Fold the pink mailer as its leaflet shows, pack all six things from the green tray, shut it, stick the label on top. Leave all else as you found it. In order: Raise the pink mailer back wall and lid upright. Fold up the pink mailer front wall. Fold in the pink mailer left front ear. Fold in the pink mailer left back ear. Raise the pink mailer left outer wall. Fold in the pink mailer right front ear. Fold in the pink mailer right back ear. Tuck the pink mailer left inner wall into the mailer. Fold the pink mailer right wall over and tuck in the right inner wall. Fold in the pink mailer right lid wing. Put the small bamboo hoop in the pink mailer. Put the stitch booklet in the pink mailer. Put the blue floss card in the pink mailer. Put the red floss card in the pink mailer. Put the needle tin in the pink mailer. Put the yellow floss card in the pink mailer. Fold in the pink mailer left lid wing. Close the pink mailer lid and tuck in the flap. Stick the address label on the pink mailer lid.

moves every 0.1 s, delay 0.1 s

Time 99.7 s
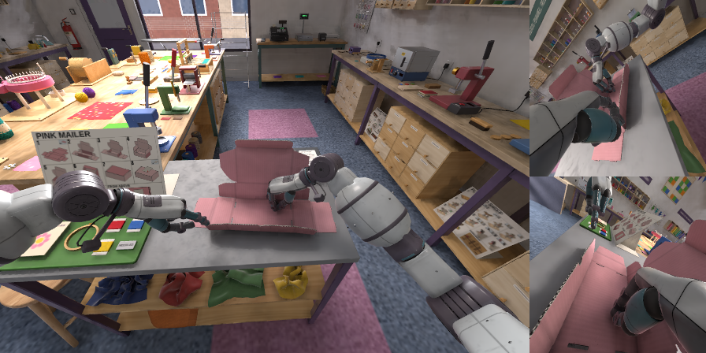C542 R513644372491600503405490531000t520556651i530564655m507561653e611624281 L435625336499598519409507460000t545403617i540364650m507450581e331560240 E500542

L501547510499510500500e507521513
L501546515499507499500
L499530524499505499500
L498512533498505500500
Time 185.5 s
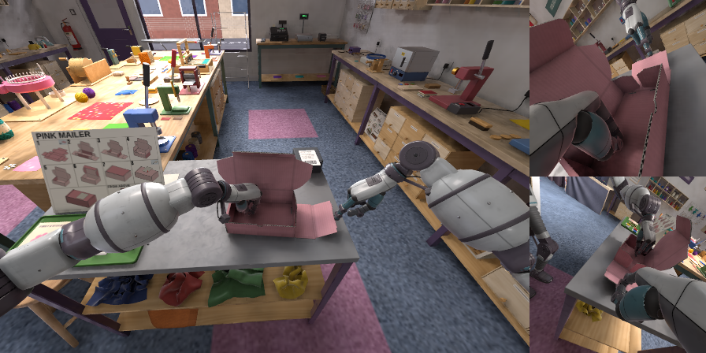C542 R582636358506600500400506505000t545595617i540633650m507550581e645604261 L487644366505599513422512438000t519447651i525435655m509444579e366599284 E500542

hold
Ri501523489
hold
Ri501523488
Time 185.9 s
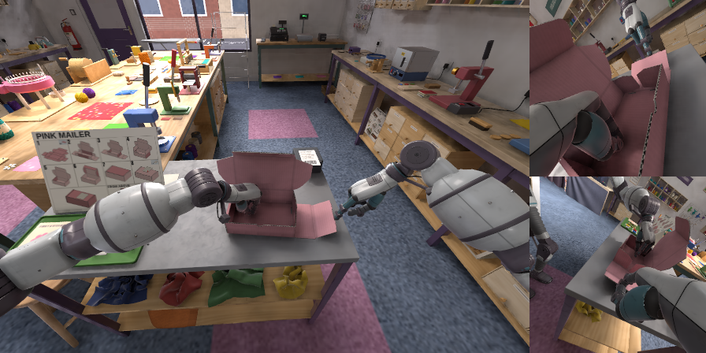C542 R582636358505600500400505505000t545595617i540635650m507550581e645604261 L487644366505599513422512438000t519447651i525435655m509444579e366599284 E500542

hold
hold
hold
hold
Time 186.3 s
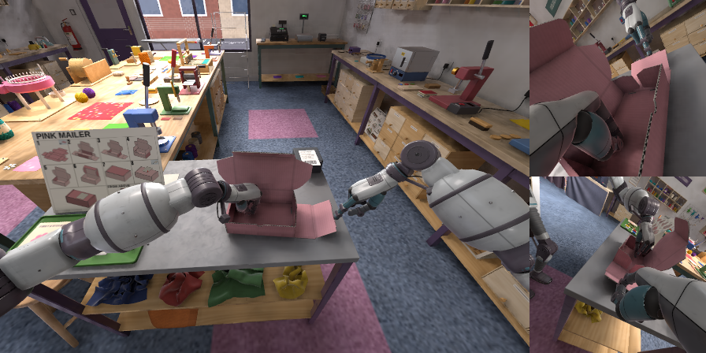C542 R582636358504600500400504505000t545595617i540636650m507550581e645604261 L487644366505599513422512438000t519447651i525435655m509444579e366599284 E500542

R497503504i501505497
Ri500499501
Ri500495503
Ri500494503
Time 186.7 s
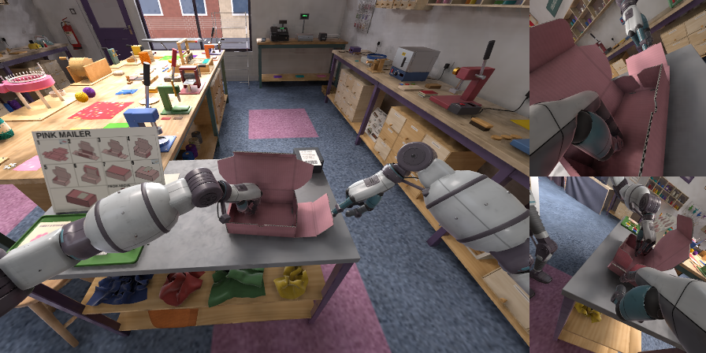C542 R581637358506600500400506506000t545595617i541656640m507550581e645605261 L487644366506599513422513438000t519447651i525435655m509444579e367599284 E500542

Ri501499500
Ri502500499 L500525503
R507506503500500503500i501499500
R521513502500500509500i501498501
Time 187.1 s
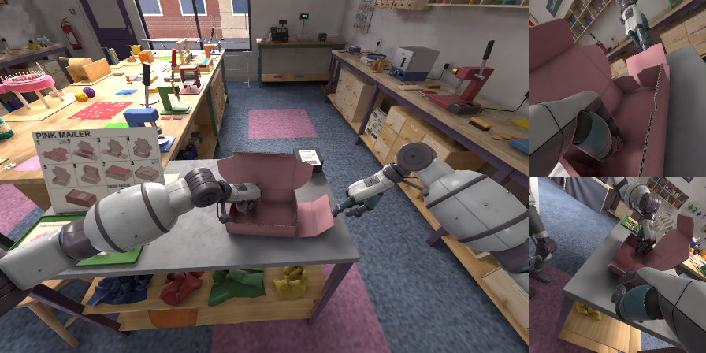C542 R581637358507600500400507506000t545595617i541650643m507550581e645604261 L487644366506599513422513438000t519447651i525435655m509444579e367599284 E500542

R526521501500500511500i500496502
R518528502i500495503
R506527503i499495503
R499517504i498491505
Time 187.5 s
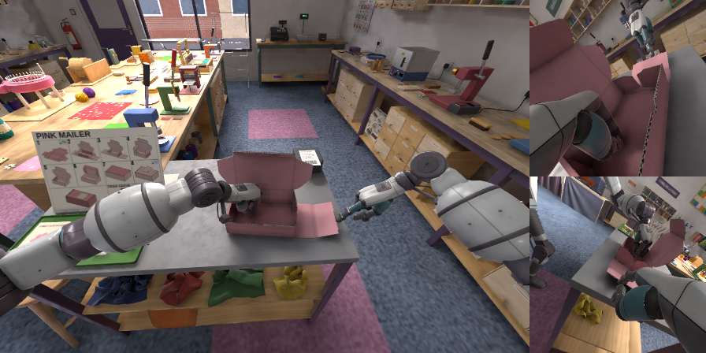C542 R588644358495600501400495506000t545595617i542645645m507550581e646606255 L487644366505599513422512438000t519447651i525435655m509444579e367599284 E500542

hold
Ri499495502
hold
R497501504
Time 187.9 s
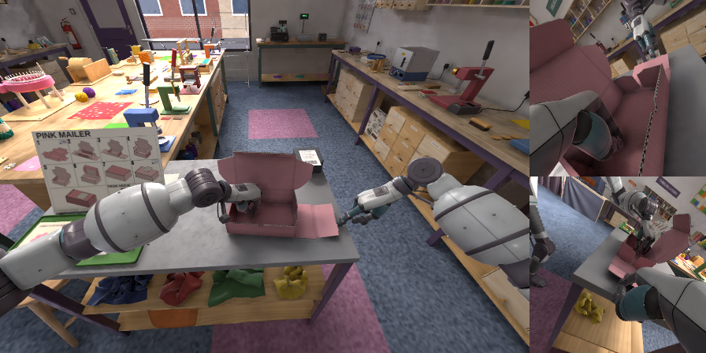C542 R588647358496600501400496506000t545595617i540637650m507550581e646607255 L487644366506599513422513438000t519447651i525435655m509444579e367599284 E500542

R490498504
R484492505
R482484505
R481476505
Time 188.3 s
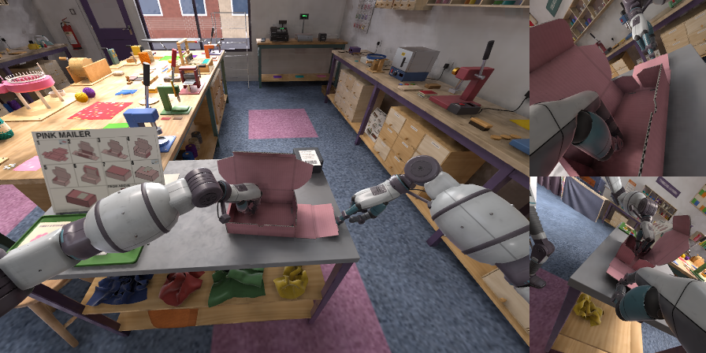C542 R585645358496600501400496506000t545595617i540633651m507550581e645608256 L487644366506599513422512438000t519447651i525435655m509444579e367599284 E500542

R479473505
R478473505i500504498
R476474505i500504498
R474476506i500504498
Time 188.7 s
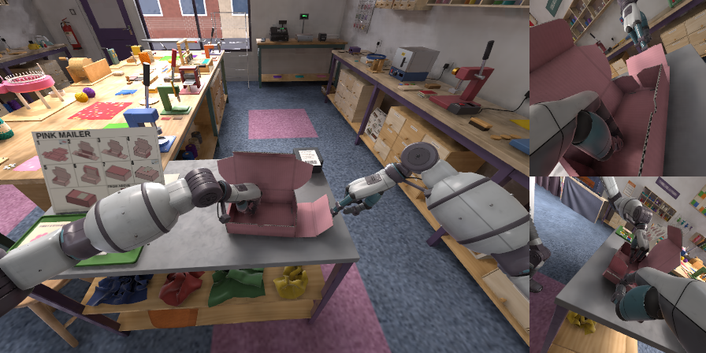C542 R576633359496600501400496506000t545595617i540634650m507550581e644606261 L487644366506599513422512438000t519447651i525435655m509444579e367599284 E500542

R472479506
R470482506
R467485506i501502500
R465489506
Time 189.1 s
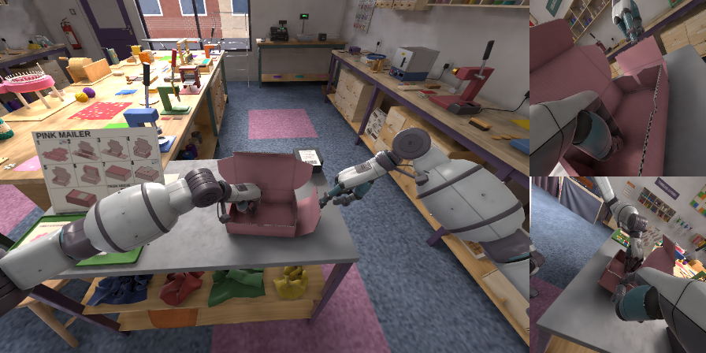C542 R565623359496600501400496506000t545595617i540636649m507550581e640606268 L487644366506599513422512438000t519447651i525435655m509444579e367599284 E500542

R464494507
R470499506
R484502505
R496503504
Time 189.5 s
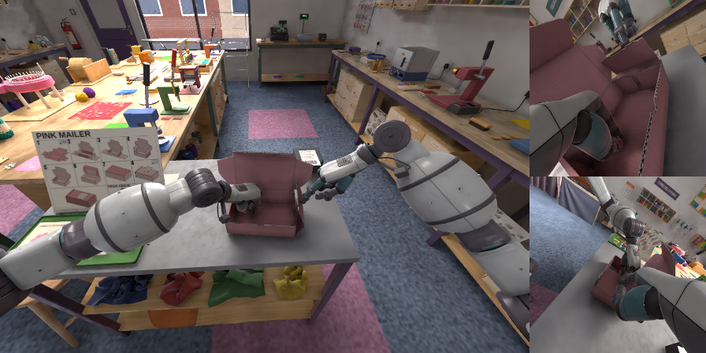C542 R551619360496600501400496506000t545595617i540637649m507550581e634608276 L487644366506599513422513438000t519447651i525435655m509444579e367599284 E500542

hold
hold
hold
Ri499500500
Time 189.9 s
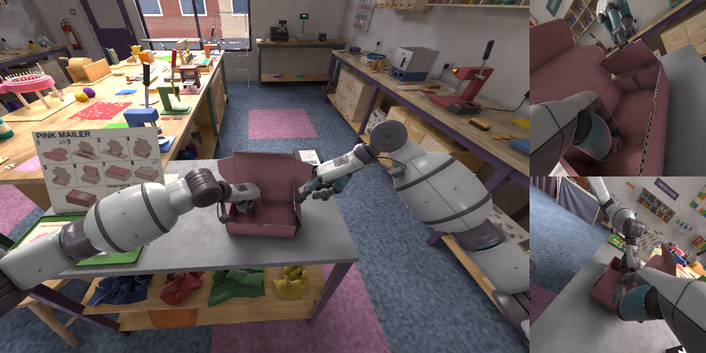C542 R550619360495600501400495506000t545595617i541637649m507550581e633608276 L487644366506599513422512438000t519447651i525435655m509444579e367599284 E500542

R500504505
hold
Ri500499500
hold
hold
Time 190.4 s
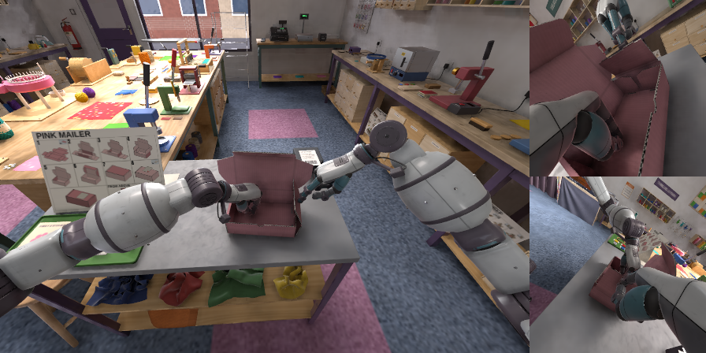C542 R550619361495600501400495506000t545595617i540637650m507550581e633608276 L487644366506599513422513438000t519447651i525435655m509444579e367599284 E500542

hold
hold
Rt499492510i497500501
Rt495464531i495498502m501501503
Rt489430538i486496503m501503508
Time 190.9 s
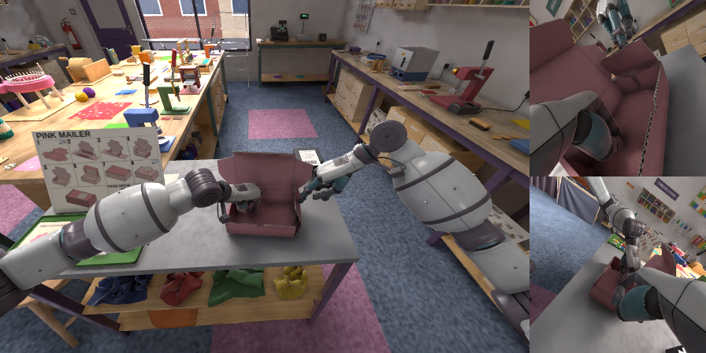C542 R549619361495600501400495506000t544591623i538635650m507550581e633608276 L487644366506599513422513438000t519447651i525435655m509444579e367599284 E500542

Rt483418526i488495502m501502508
Rt483436508m501502507
Rt487457496i497498501m500503505
Rt493477495i496500500
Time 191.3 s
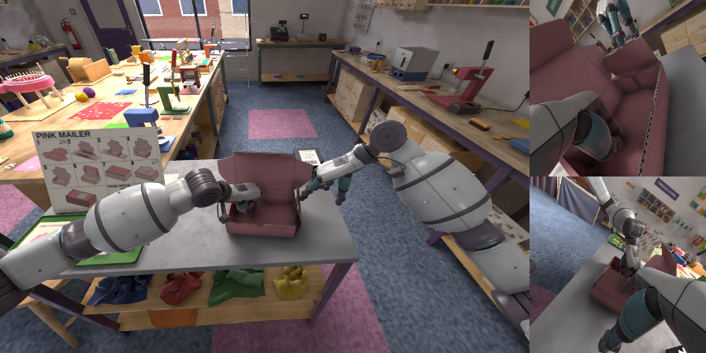C542 R550619361496600501400496506067t526504656i526629653m509552590e633608276 L487644366506599513422513438000t519447651i525435655m509444579e367599284 E500542

Ri495500499
Rt499499499i495494501m500500501
R493505502501500505500t500506501i499491501
R484508499503500512500t500509501i500492500
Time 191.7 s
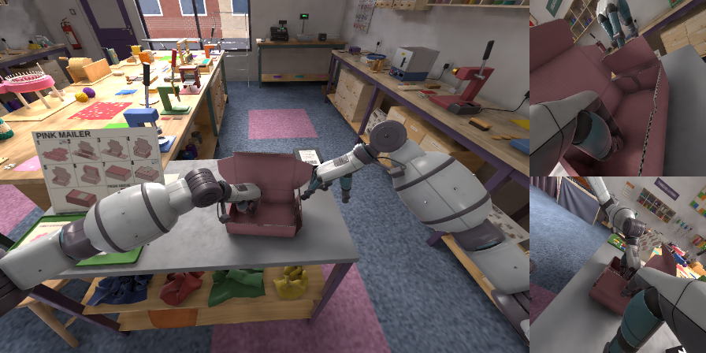C542 R549619361495600501400495506078t521489653i521621655m508554593e633608276 L487644366506599513422513438000t519447651i525435655m509444579e367599284 E500542

R480511498505500516500t500510501i501494499
R482513501506501518500t500510500
R484514503505502518500t500510500i500496499
R484515504505502518500t500510499i500494499
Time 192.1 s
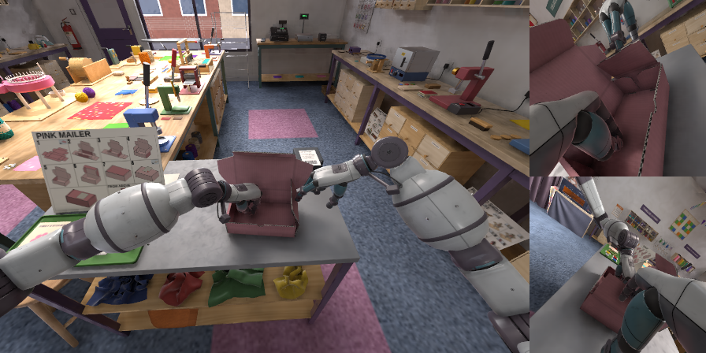C542 R541622359473596508404472505060t522502654i522611655m508554593e631616269 L487644366506599513422513438000t519447651i525435655m509444579e367599284 E500542

R485514505505502515500t500510500i500491500
R486513504505502512500t500510500i500491500
R487511504505502510500t500510500i500490500
R487511504504503509500t500510500i500495500
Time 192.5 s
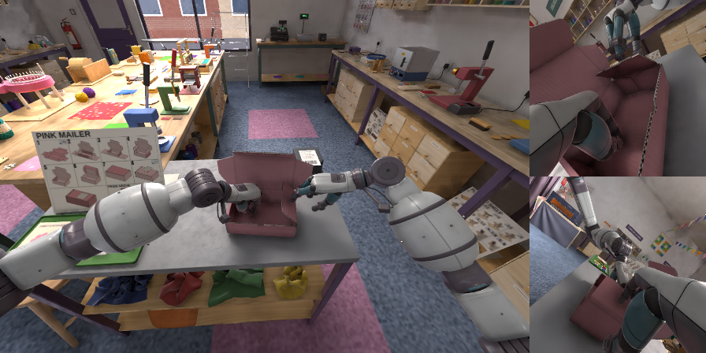C542 R534625360455588516412453505041t522515653i522599655m508554593e625626260 L487644366506599513422513438000t519446651i525435655m509444579e367599284 E500542

R488510504504503506500t500508500i500495500
R489508504504502502500t500502500i500497500
R487506504504502499500t500502500
R484507504503503498500t500504499i500496499m500500499
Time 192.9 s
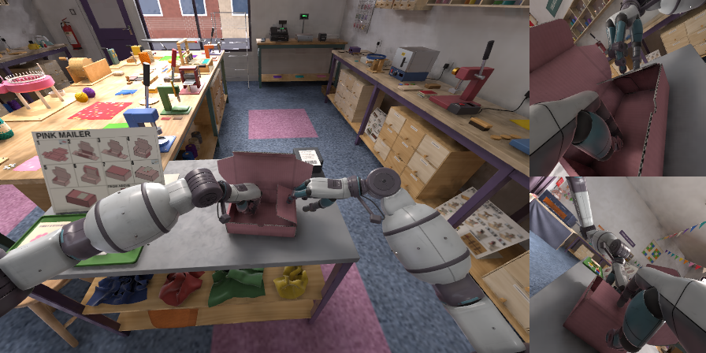C542 R529627360449583523415447504029t521523653i522591654m508554593e621632255 L487644366506599513422513438000t519447651i525435655m509444579e367599284 E500542

R487508503503503495500t501512498i502488498m500500496
R493508503503502490500t500499500i500502501m500500499
R497509503501501486500t499497501m500500502
R497510504500501485500t500494501i499507501
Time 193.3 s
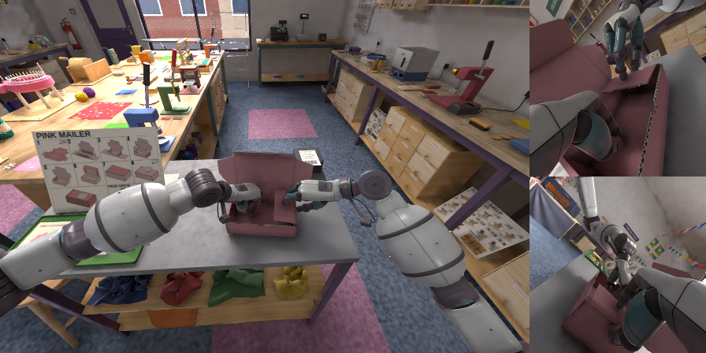C542 R525629360458586529411455505023t522527653i522588654m508554591e621632255 L487644366506599513422513438000t519446651i525435655m509444579e367599284 E500542

R495510504499500484500t500498500
R495509504498500483500
R496508504498500483500
R496509504498500483500
